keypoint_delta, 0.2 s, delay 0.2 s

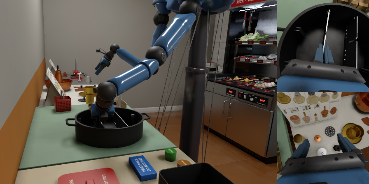R -313 204 1692, -61 79 5, -19 -21 96, 94. L -164 351 948, -23 78 58, 93 1 36, 7. Base. Camera 1210, 1 21 98, 100 -4 0

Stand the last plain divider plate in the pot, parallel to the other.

L500501500523501509477501491
